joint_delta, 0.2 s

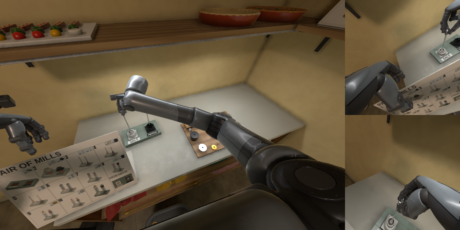R joints 55 22 -50 94 41 -68 56, 608 113 246, -11 32 -94, 95 33 0, 4, tips 16 35 123, 25 59 125, 6 53 123, -13 42 58. L joints 57 115 -55 114 -78 72 -146, 433 356 337, -34 -9 -94, -90 -26 35, 59, tips 17 -9 124, 27 -85 125, 6 -85 125, -16 -85 121. Torso joints 773. Base. Head -16 47. Camera 127 -22 677, 66 -19 -73, -28 -96 0

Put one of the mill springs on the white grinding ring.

R472492480479473539496496t501505498i500495499m500500500r500499501 L500500500500500499500501t500500500i500500500m500500500r500500500 B500500500
